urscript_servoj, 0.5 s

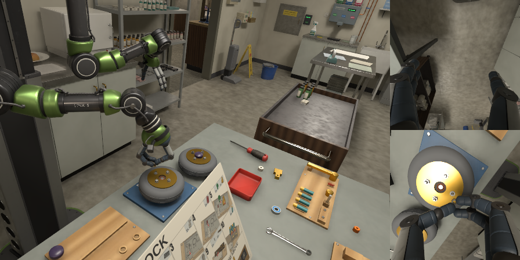R joints -39 12 81 -9 -54 -165, 501 106 106, 1 0 -100, -89 -46 -1, 0, tips 0 -8 129, 12 10 131, -12 4 129. L joints 63 -8 118 -43 -111 -86, 167 551 193, 4 13 -99, -98 17 -1, 126, tips 0 75 145, 12 -74 147, -12 -74 147. Torso joints 845. Base. Camera 879 -457 648, -35 79 -50, 88 46 12
servoj([-0.6878, 0.2143, 1.4102, -0.1654, -0.9359, -2.8864]) # right
rq_move(255) # right
set_thumb([0.000, -0.008, 0.129]) # right
set_index([0.012, 0.010, 0.131]) # right
set_middle([-0.012, 0.004, 0.129]) # right
servoj([1.0982, -0.1316, 2.0648, -0.7462, -1.9303, -1.4948]) # left
rq_move(0) # left
set_thumb([0.000, 0.075, 0.145]) # left
set_index([0.012, -0.074, 0.147]) # left
set_middle([-0.012, -0.074, 0.147]) # left
set_torso([0.845])
set_base([0.000, 0.000, 0.0000])

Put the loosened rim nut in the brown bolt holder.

servoj([-0.6873, 0.1912, 1.4481, -0.1959, -0.9618, -2.8380]) # right
set_thumb([0.000, -0.004, 0.127]) # right
set_index([0.012, 0.004, 0.128]) # right
set_base([0.000, 0.000, -0.0004])
